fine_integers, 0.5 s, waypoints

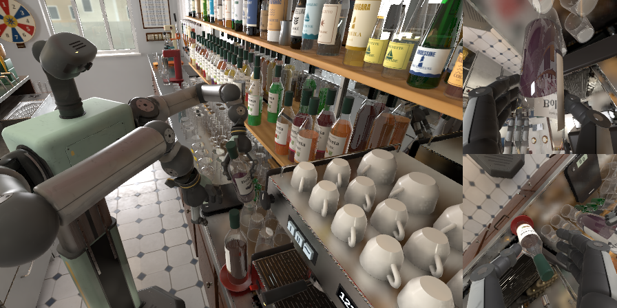R 458 68 303, 11 36 -93, -14 93 35, 58, tips 0 -40 145, 23 35 146, 0 35 146, -23 35 146. L 465 286 290, 30 -53 -80, 95 26 19, 62, tips 0 41 144, 23 -38 146, 0 -38 146, -23 -38 146. Camera 776 -425 850, -38 77 -52, 90 44 0
45807,6845,30304,-1718,29549,5467,5760,0,-3993,14462,2303,3510,14584,0,3537,14630,-2303,3503,14603,46470,28597,29035,15875,19523,-3034,6202,0,4138,14448,2303,-3849,14650,0,-3834,14621,-2303,-3807,14625

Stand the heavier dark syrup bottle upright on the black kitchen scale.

46491,11127,42738,4426,30136,5852,5829,0,-3893,14462,2303,3710,14583,0,3737,14630,-2303,3703,14603,46293,28656,29359,15891,19517,-2979,4748,0,757,13479,2303,-1735,14241,0,-1724,14216,-2303,-1702,14227
